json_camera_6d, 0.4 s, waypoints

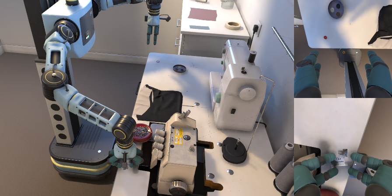R -85 266 1032, -3 74 67, -100 1 -6, 28, tips 19 -22 108, 19 23 108, -19 18 109, -19 -18 109. L 34 -344 1458, -3 79 61, -13 61 -78, 112, tips 19 66 131, 19 -66 131, -19 -66 131, -19 66 131. Camera 839, 3 -79 -61
{"right": {"position": [-0.085, 0.266, 1.032], "rotation": [0.052, 0.671, -0.740, -0.998, 0.012, -0.060], "gripper": 0.028, "thumb": [0.019, -0.022, 0.108], "index": [0.019, 0.023, 0.108], "middle": [-0.019, 0.018, 0.109], "ring": [-0.019, -0.018, 0.109]}, "left": {"position": [0.034, -0.344, 1.458], "rotation": [0.991, 0.102, -0.087, -0.132, 0.607, -0.784], "gripper": 0.112, "thumb": [0.019, 0.066, 0.131], "index": [0.019, -0.066, 0.131], "middle": [-0.019, -0.066, 0.131], "ring": [-0.019, 0.066, 0.131]}}

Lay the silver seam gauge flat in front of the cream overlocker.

{"right": {"position": [-0.090, 0.237, 1.011], "rotation": [0.052, 0.672, -0.739, -0.998, 0.012, -0.060], "gripper": 0.023, "thumb": [0.019, -0.019, 0.108], "index": [0.019, 0.019, 0.108], "middle": [-0.019, 0.016, 0.108], "ring": [-0.019, -0.015, 0.108]}, "left": {"position": [0.034, -0.344, 1.458], "rotation": [0.991, 0.103, -0.087, -0.132, 0.607, -0.784], "gripper": 0.112, "thumb": [0.019, 0.066, 0.131], "index": [0.019, -0.066, 0.131], "middle": [-0.019, -0.066, 0.131], "ring": [-0.019, 0.066, 0.131]}}
